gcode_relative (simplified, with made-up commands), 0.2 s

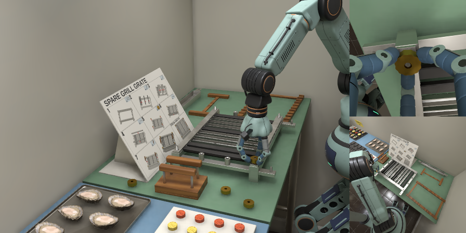R 356 359 78, 0 0 -100, 58 -81 0, 23, tips 0 -19 146, 17 10 146, -17 10 146. Base. Camera 424 1450 664, 15 -91 -38, -99 -15 -4

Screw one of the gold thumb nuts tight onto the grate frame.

G91 G1 X0.4 Y-0.5 Z-1.0 A-0.1 B-0.1 C-23.7 S8.7
